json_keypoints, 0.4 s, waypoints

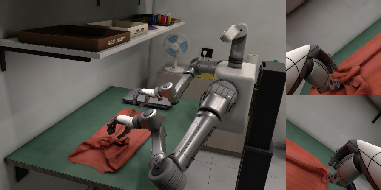R 613 -224 63, 48 1 -88, 88 1 48, 20, tips 16 33 134, 25 68 135, 6 69 135, -11 69 132. L 535 229 78, 45 -4 -89, -89 8 -45, 24, tips 15 -30 134, 25 -70 135, 6 -71 135, -12 -71 131. Base. Camera -5 1339 720, 33 -88 -33, -93 -37 6
{"right": {"points": [555.0, -225.4, 168.6, 595.2, -224.6, 53.8, 630.0, -224.1, 72.9], "thumb": [15.6, 32.6, 134.3], "index": [25.1, 68.4, 135.1], "middle": [6.3, 68.6, 135.1], "ring": [-11.4, 69.4, 131.5]}, "left": {"points": [480.7, 234.0, 184.8, 515.1, 230.9, 67.8, 554.1, 227.4, 87.6], "thumb": [15.2, -30.5, 134.4], "index": [24.8, -70.4, 135.3], "middle": [6.5, -70.6, 135.3], "ring": [-11.6, -71.3, 131.4]}, "base": [0.0, 0.0, 0.000]}

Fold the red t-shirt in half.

{"right": {"points": [553.9, -223.0, 212.3, 569.4, -221.3, 91.0, 614.0, -214.1, 106.1], "thumb": [14.8, 28.6, 134.3], "index": [25.0, 72.2, 135.3], "middle": [6.4, 72.7, 135.2], "ring": [-11.4, 73.5, 131.5]}, "left": {"points": [500.6, 247.4, 222.0, 512.7, 245.4, 100.0, 559.9, 235.3, 115.4], "thumb": [14.6, -27.3, 134.3], "index": [24.8, -75.1, 135.3], "middle": [6.5, -75.3, 135.4], "ring": [-11.2, -75.6, 131.4]}, "base": [-0.2, 0.0, 0.000]}
